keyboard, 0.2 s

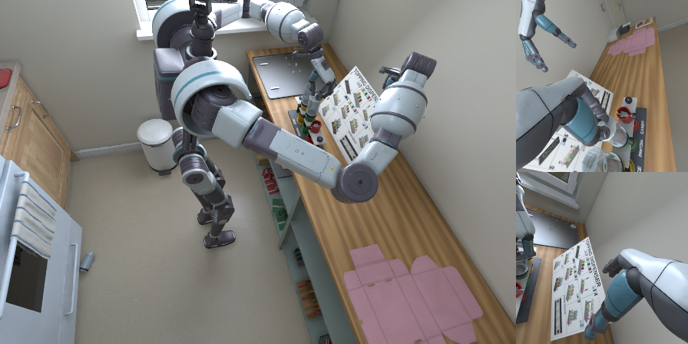R 576 783 927, 1 100 0, 34 0 94, 119, tips 21 -14 152, 30 130 154, 6 130 155. L 338 897 1050, -2 100 -3, -78 1 63, 11, tips 20 -34 153, 30 -64 155, 6 -68 154. Base. Camera 2012, 6 83 56, 100 -7 0

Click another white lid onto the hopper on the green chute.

L> z18 thumb 0 7 0 index 0 -12 -2 middle 0 -10 1
